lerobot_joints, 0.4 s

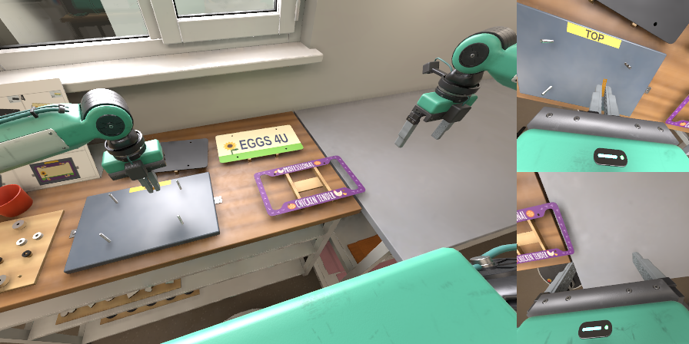R joints 18 100 -12 110 101 -92 18, 429 -551 174, 0 0 -100, 0 -100 0, 110. L joints 92 41 -90 114 93 -90 79, 515 143 107, 0 -1 -100, 11 -99 1, 6. Torso joints 516. Base. Head -16 48. Camera 130 -24 525, 64 -18 -75, -28 -96 0
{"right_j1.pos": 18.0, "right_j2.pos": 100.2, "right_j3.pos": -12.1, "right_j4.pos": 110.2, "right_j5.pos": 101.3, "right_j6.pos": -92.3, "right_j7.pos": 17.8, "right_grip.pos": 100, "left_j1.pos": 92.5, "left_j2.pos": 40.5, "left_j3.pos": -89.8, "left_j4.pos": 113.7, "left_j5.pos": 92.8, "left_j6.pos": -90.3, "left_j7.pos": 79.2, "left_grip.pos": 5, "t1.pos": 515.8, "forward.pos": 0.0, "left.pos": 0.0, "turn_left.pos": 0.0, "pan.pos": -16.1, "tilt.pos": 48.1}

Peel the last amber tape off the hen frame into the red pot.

{"right_j1.pos": 18.0, "right_j2.pos": 100.2, "right_j3.pos": -12.4, "right_j4.pos": 110.3, "right_j5.pos": 101.2, "right_j6.pos": -92.1, "right_j7.pos": 17.8, "right_grip.pos": 100, "left_j1.pos": 92.8, "left_j2.pos": 50.5, "left_j3.pos": -90.6, "left_j4.pos": 110.6, "left_j5.pos": 91.6, "left_j6.pos": -92.2, "left_j7.pos": 64.6, "left_grip.pos": 0, "t1.pos": 517.9, "forward.pos": 0.0, "left.pos": 0.0, "turn_left.pos": 0.0, "pan.pos": -16.1, "tilt.pos": 48.0}
